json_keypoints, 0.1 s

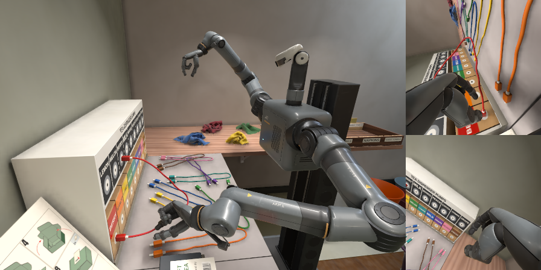R 463 -349 501, 14 7 -99, 99 2 14, 12, tips 17 26 124, 25 66 125, 6 44 75, -13 40 67. L 601 336 93, 88 8 -46, -10 99 -3, 12, tips 17 -26 124, 25 -67 125, 6 -43 74, -13 -40 67. Base. Camera 537 851 567, -12 -94 -33, -99 13 1
{"right": {"points": [445.7, -357.9, 619.8, 446.6, -349.8, 499.0, 478.7, -349.1, 503.6], "thumb": [17.1, 26.3, 123.5], "index": [25.3, 66.5, 125.2], "middle": [5.6, 43.9, 74.8], "ring": [-13.1, 40.2, 66.9]}, "left": {"points": [494.7, 327.2, 148.5, 599.1, 352.2, 92.4, 602.3, 320.3, 93.4], "thumb": [16.8, -26.4, 123.8], "index": [25.3, -66.6, 124.7], "middle": [5.6, -43.5, 74.5], "ring": [-13.1, -40.0, 66.8]}, "base": [0.0, 0.0, 0.000]}

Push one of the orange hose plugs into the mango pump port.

{"right": {"points": [446.3, -357.9, 619.6, 447.3, -349.9, 498.7, 479.3, -349.2, 503.4], "thumb": [17.2, 26.4, 123.5], "index": [25.8, 67.1, 124.5], "middle": [5.6, 43.2, 74.8], "ring": [-13.1, 40.2, 67.2]}, "left": {"points": [454.3, 306.7, 116.7, 559.0, 337.6, 64.3, 563.7, 305.8, 64.8], "thumb": [16.9, -26.4, 123.9], "index": [24.8, -65.8, 124.8], "middle": [5.6, -44.3, 73.8], "ring": [-13.1, -40.0, 66.9]}, "base": [-0.1, 0.0, 0.000]}
